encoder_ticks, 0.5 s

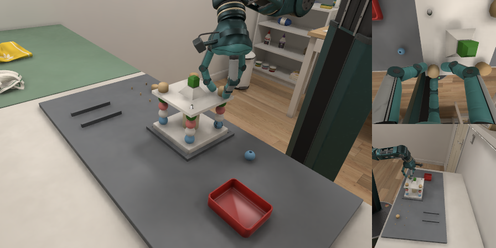R joints -36 5 104 35 -89 122, 330 258 153, 0 -1 -100, 17 -99 1, 33, tips 0 -24 152, 22 12 152, -22 12 152. Torso joints 836. Base. Camera 425 835 429, -1 -83 -56, -100 -2 5
1639,2105,3228,2446,1036,3436,33,0,-24,152,22,12,152,-22,12,152,836,0,0,2048

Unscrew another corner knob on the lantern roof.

1549,2041,3304,2136,1246,3962,21,0,-22,152,15,9,152,-15,8,153,836,0,0,2048
